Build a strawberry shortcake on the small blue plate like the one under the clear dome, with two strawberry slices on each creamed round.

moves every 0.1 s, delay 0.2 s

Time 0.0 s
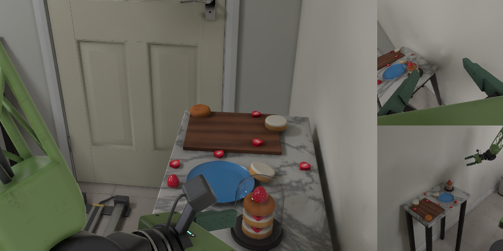C530 R523592350577533555562484423104e421473343

hold
B500498503
B500494511
B500488522
B500482534
B499477545
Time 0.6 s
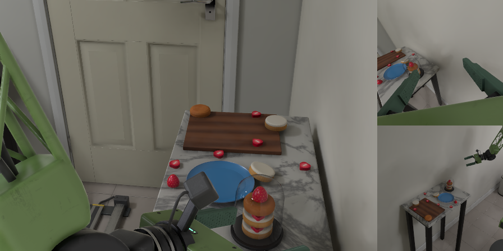C530 R524592352575533557564484425104e421473343

B498471554
B497466562
B495462568
B492460573
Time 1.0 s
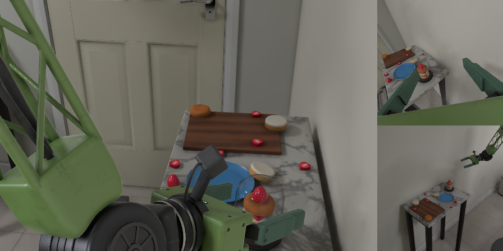C530 R524592368567533567574484434104e424473344

B490458577
B488457580
B484458580
B482460578
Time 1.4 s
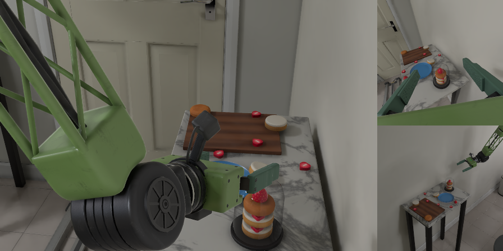C530 R517592391550533580586484452104e425473346

B481463575
B480467570
B481471564
B482476556
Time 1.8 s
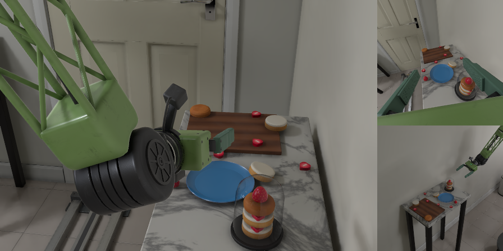C530 R500592413531533589595484473104e421473348

B484481547
B487485537
B490490526
B494495515
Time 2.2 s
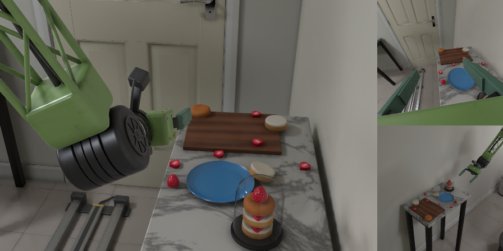C530 R483592426516533593598484489104e416473349

hold
hold
hold
hold
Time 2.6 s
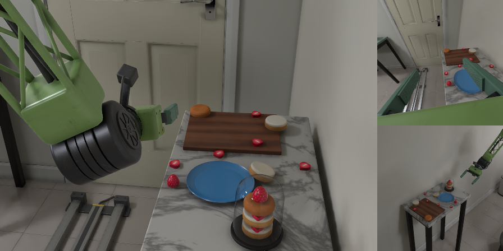C530 R479592429512533594598484493104e413473349

R506502503499501501468
R514505506498503501500
R522510509496507502500
R528512511494510504500
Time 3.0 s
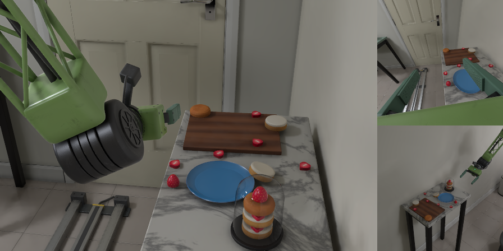C530 R480593430513534593598485492101e414473350

R532513512492512505500
R533515512491513506500
R530514512492515506500
R529513511492516506500
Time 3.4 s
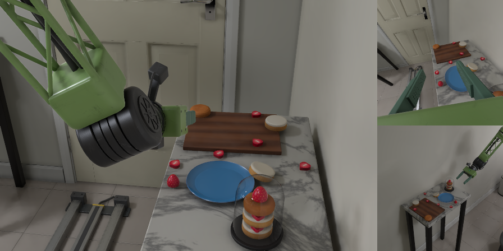C530 R493598435524544587597489479072e416475354

R527512510493516506500
R526512509493515506500
R525513508493515507500
R525512509494516507500
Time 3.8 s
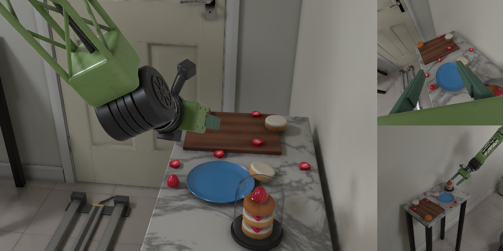C530 R505603440537556574591494459072e417476361

R525512508495516506500
R523513508495516506500
R523513507495516507500
R523512508496516507500
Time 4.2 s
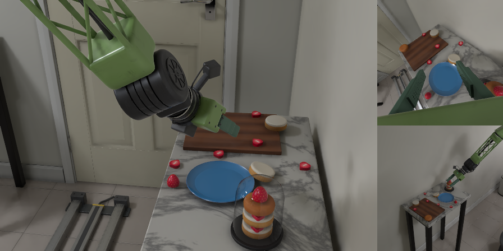C530 R515609444546566559580498440072e419479368

R523513507496517506500
R523514507496517506500
R523515508497516506500
R525516507497516506500
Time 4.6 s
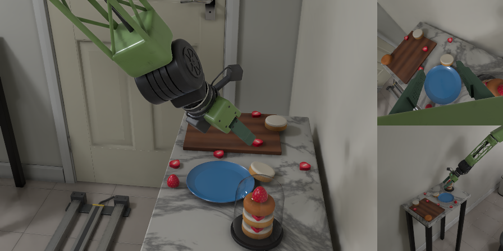C530 R525615448552574543563501422072e424484376

R524517508497516506500
R523518507497515506500
R520520506498513505500
R516520505498510505500
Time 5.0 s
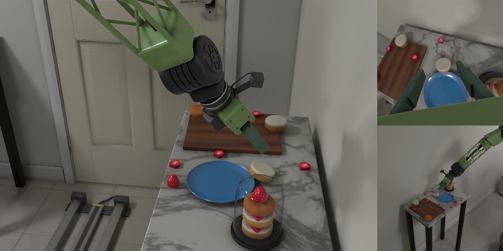C530 R534622451553581527543502410072e430492385

R510517503498507504500
R505513501499505502500
R501507500
hold
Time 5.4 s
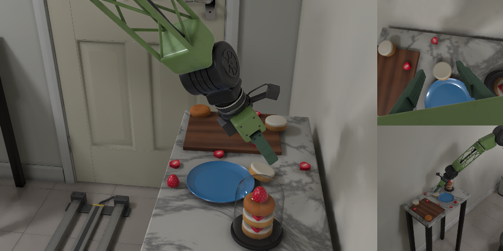C530 R540631453550585517530501404072e437500392

R500500500
hold
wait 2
R501507501
R502514501
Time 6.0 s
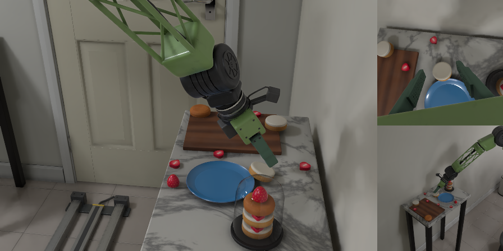C530 R540631453551585516528501404072e438501392

R503523502500500501500
R502526502
R502524501
R500517500500500500487
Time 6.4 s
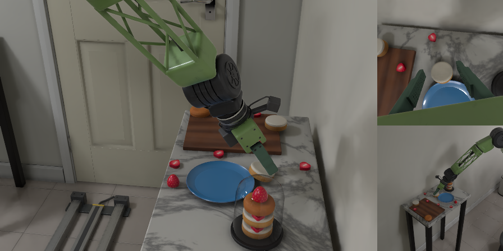C530 R541638454550585516528502404072e441504394

R500508500
R500503500
R500501500
hold
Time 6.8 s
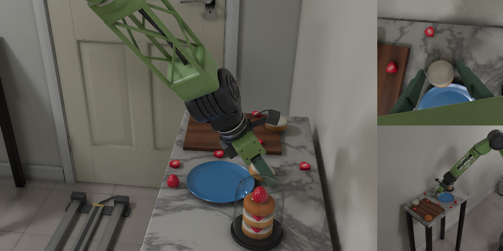C530 R541645454550585516528502404072e444508397

hold
R500500500500500500494
hold
hold
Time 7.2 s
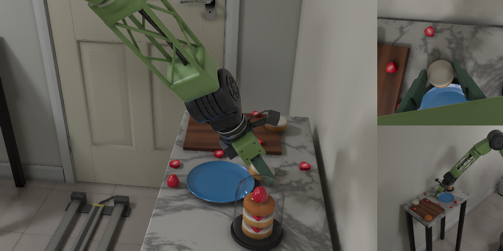C530 R541645454550585516528502404056e444508397

hold
R499493500
R497486499500500499500
R492480498499501497500
R488479497497501495500
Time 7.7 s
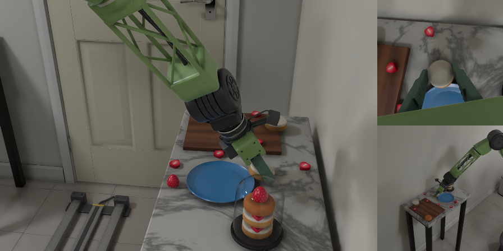C530 R541644454550585516528502404053e444507396

R485483496496501494500
R485489495495502493500
R486493496495502492500
R486495497497501492500
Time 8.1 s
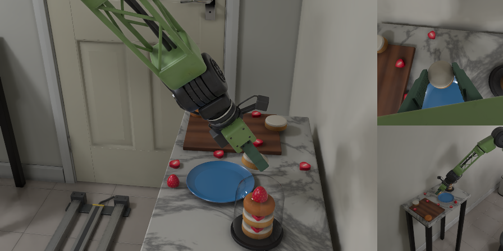C530 R537636452556582513527497404053e437501395

R486496496498500492500
R486498496499499491500
R486500497501499491500
R486501496503498492500
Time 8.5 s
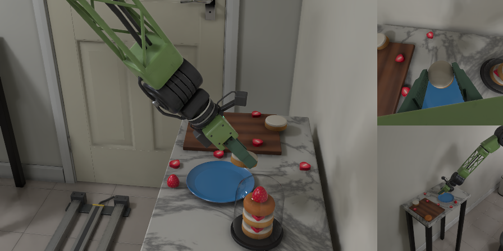C530 R531633450565575508525489404053e431498397

R486502497504497494500
R485503497506496494500
R486506497507495496500
R487509498507495498500
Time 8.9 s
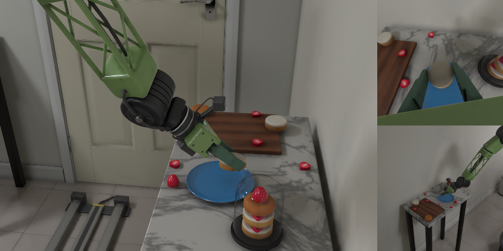C530 R524634449573567513527490404053e428496397

R491510498506497499500
R495510499504498500500
R498506500502498500500
hold
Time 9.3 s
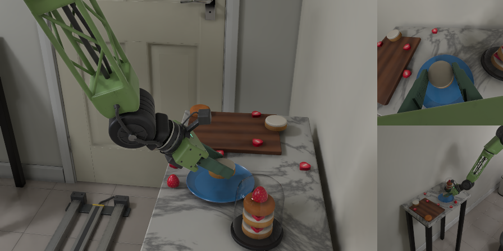C530 R519637448575562524532498405053e429496396

R500500500
hold
hold
R500505500
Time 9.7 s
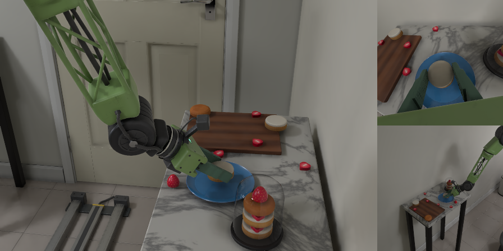C530 R519638447574562527534500406053e430497396

R501510501
R501512501
R500510500
R500507500
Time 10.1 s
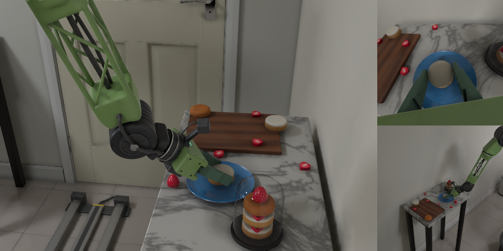C530 R519641448574562526534500406053e431499397

R500504500500500500512
R500502500
hold
hold
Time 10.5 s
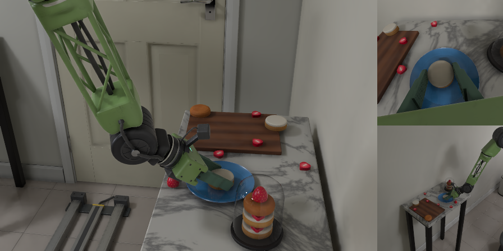C530 R519644448574562527534500406059e433501399

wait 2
R501493501
R505486502
R516482504
R529483508500499500471
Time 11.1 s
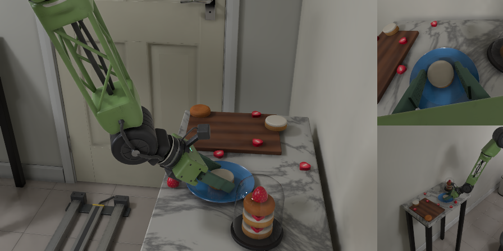C530 R519643448574562526534500406065e433500398

R541485512501498500500
R548488515501497500500
R552493515500497499500
R551496516500496499500
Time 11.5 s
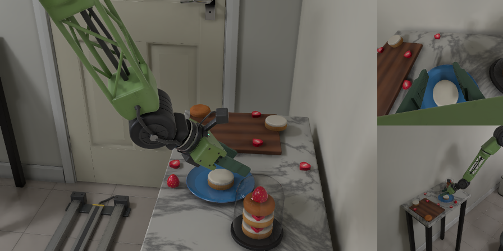C530 R530636452574562528535500406050e434500395

R551500515500496499500
R549503514501497499500
R542506513501497499500
R534508510
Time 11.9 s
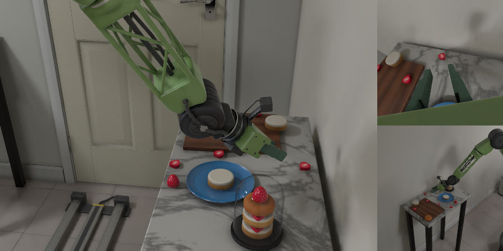C530 R552634459573561531540500408036e444507396

R522510507
R512510505500499499500
R505506502
hold
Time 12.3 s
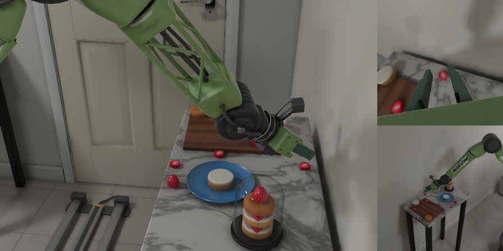C530 R567637464572561534542500409036e453517397

hold
hold
R501503501
R503508501
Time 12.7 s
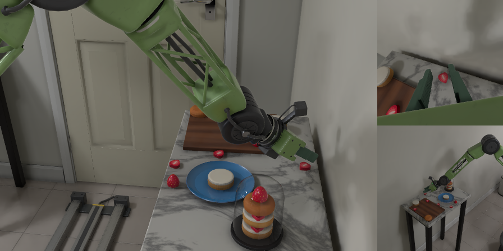C530 R568639464572560534543500410036e455518398

R504513501
R503515501
R501514501
R500511500
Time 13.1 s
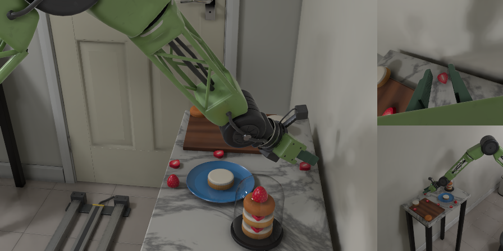C530 R569642465572560534543500410036e456521399

R500505500
R500501500
hold
R500500500500500500487
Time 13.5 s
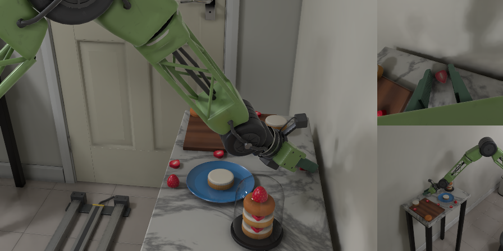C530 R569646465572560534543500410036e458523400

hold
hold
hold
hold
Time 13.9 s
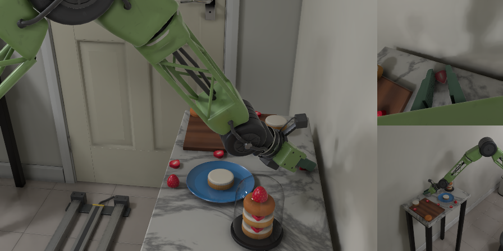C530 R569646465572560534543500410023e458523400

hold
R498493499
R495486498
R486479496
R476478494
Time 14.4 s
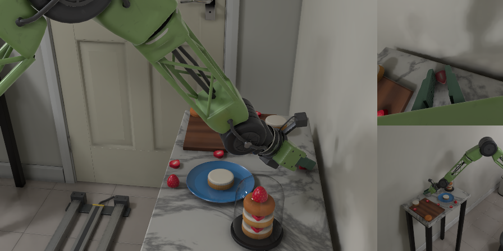C530 R569644465572560534543500410023e458523400

R465477490500501500500
R457480487500502500500
R452485486500502501500
R451489486500502501500
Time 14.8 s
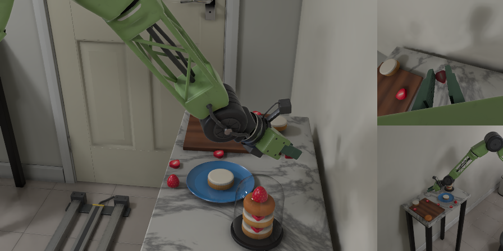C530 R557635461573560534542500409023e449512397

R451494486500502500500
R453499486500502500500
R460503487
R468506490
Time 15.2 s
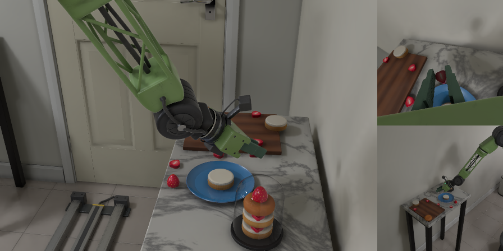C530 R536631454574560532540500408023e437500394

R478509495
R488509497
R496506498
hold
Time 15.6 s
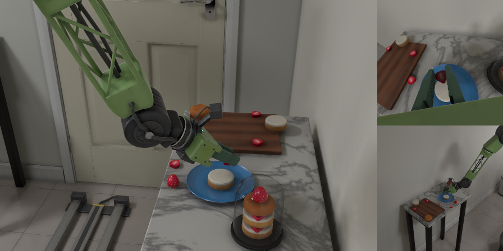C530 R524633450574560532539500408023e431496393

R500500500500501500500
hold
hold
hold
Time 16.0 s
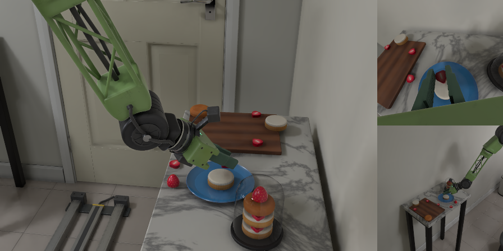C530 R524634450574560531538500408023e431497394

R500505500
R500511500499500500500
R500513500
R500510500
R500507500
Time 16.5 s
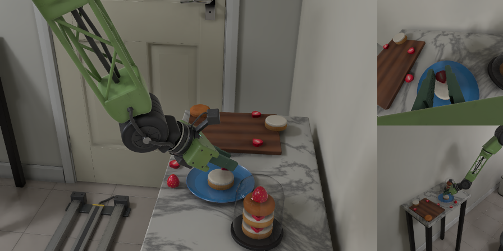C530 R524636450574560531538500408023e432498395

R500504500500500500510
hold
hold
hold
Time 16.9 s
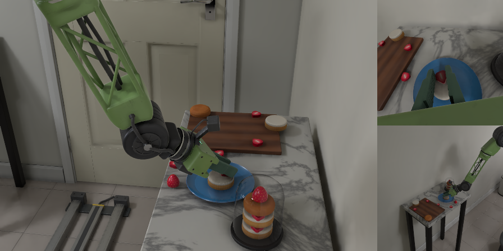C530 R524640450574560530538500408023e434500397

hold
hold
hold
hold
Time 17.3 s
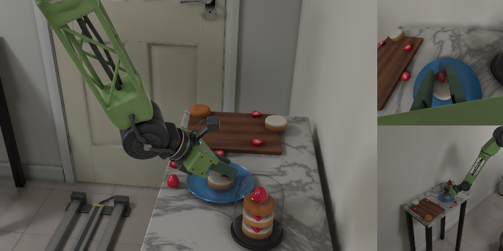C530 R524640450574560530538500408031e434500397

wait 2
R500494501
R501487505
R506481515500498501500
R513481527500496501504
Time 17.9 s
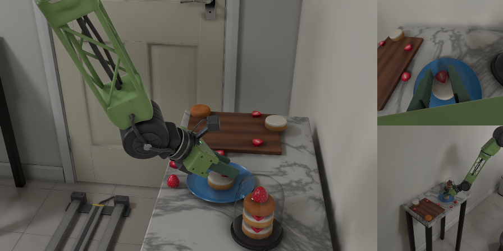C530 R524639450574560530538500408033e433499396

R520485537500494501500
R524491544500492501500
R527498547499491501500
R527501545499491501500
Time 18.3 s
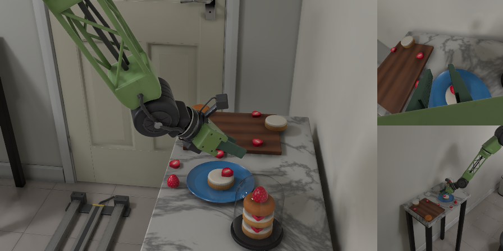C530 R528631461572561534543500410037e432498397

R523506538500492501500
R519509530500494501500
R512511520
R506511511501498500500
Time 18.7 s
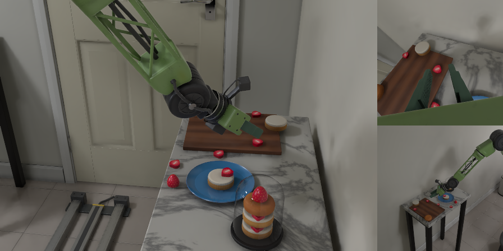C530 R539632480566563542554500416037e437506403

R502506504
hold
R500500500
hold
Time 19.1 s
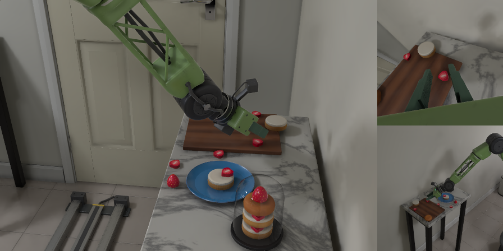C530 R542636486564563544557500418037e441512407

hold
hold
R501503501
R502508501
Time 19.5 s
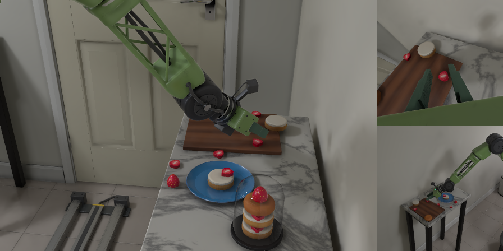C530 R542636486564563544557501418037e441512407

R503513501
R502515501
R501514501
R500509501
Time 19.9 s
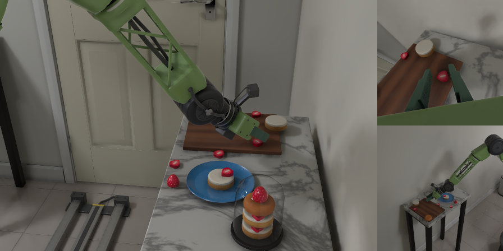C530 R543640486564563544557500418037e443514408

R500504500
hold
hold
R500500500499500500487
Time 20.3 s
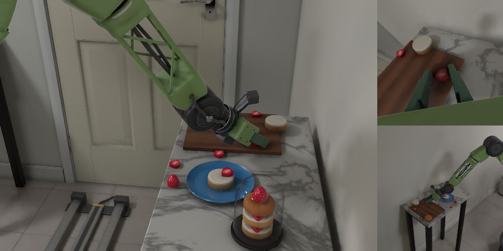C530 R543643486564563544557501418037e444516409

hold
hold
hold
hold
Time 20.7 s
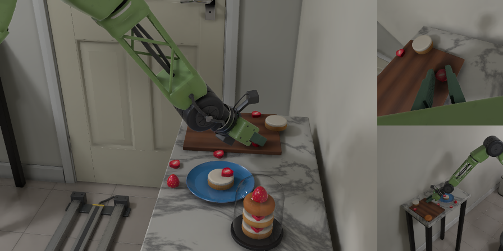C530 R543643486564563544557500418024e444516409

hold
R499494499
R498487496
R492480488500501500500
R485478480500503500500
R478479471500504500500
